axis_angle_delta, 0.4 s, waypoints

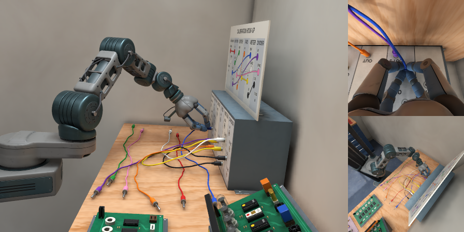R 763 126 91, 69 -29 -66, 71 48 52, 8, tips 0 -16 158, 15 0 157, 0 11 155, -11 0 155. Base. Camera 86 -1054 447, 40 89 -23, 92 -39 6

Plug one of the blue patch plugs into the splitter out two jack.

position: 0.1 -0.1 0.0; rotation: 0.13 -0.99 -0.11 0.8; gripper: 2.8; thumb: 0.0 -0.9 0.0; index: 1.1 0.0 0.1; middle: 0.0 1.5 0.3; ring: -1.4 0.0 0.3
base: 0.0 0.0 0.0
